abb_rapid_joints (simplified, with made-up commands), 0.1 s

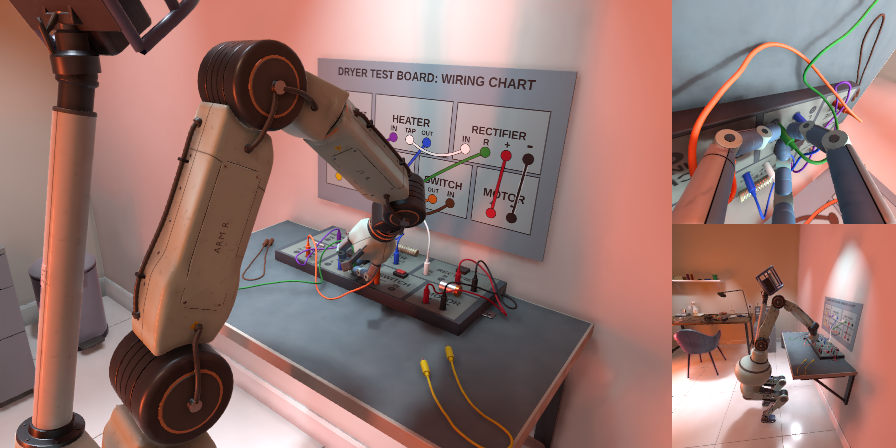R joints 8 3 115 56 52 -112, 475 94 53, 25 60 -76, 30 70 65, 9, tips 0 -13 145, 12 6 146, -10 5 146. Torso joints 19. Base. Camera -260 -480 505, 71 61 -36, 65 -76 1
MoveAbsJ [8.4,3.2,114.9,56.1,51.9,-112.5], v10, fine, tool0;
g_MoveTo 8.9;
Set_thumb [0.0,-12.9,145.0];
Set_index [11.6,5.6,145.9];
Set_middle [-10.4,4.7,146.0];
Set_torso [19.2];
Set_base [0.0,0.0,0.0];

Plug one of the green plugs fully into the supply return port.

MoveAbsJ [8.4,3.6,115.1,56.5,51.6,-113.1], v30, fine, tool0;
g_MoveTo 0.0;
Set_thumb [0.0,-8.7,142.8];
Set_index [0.4,0.2,139.9];
Set_middle [0.7,-0.5,140.1];
